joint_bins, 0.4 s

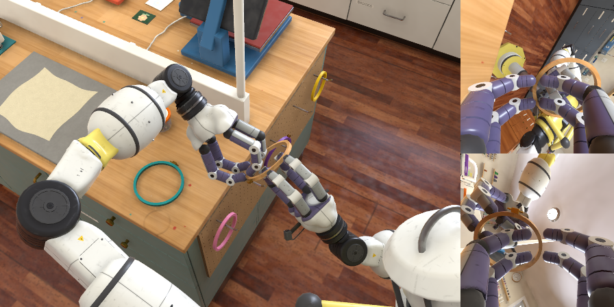R joints 51 6 -76 112 -77 -35 91, 552 298 1031, 39 67 63, -61 -32 72, 24, tips 29 -24 211, 29 25 211, -29 25 211, -29 -25 211. L joints -43 126 41 93 -15 87 -71, 578 357 929, -39 -67 -63, 16 -73 67, 7, tips 29 17 210, 29 -15 210, -29 -15 211, -29 16 211. Torso joints 384. Camera -74 307 2016, 55 9 -83, 10 -99 -4

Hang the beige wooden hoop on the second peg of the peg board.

128 128 128 128 128 128 128 14 128 130 128 128 124 128 128 124 128 128 132 128 128 128 128 128 128 128 128 0 128 128 128 128 128 128 128 128 128 128 128 128 128
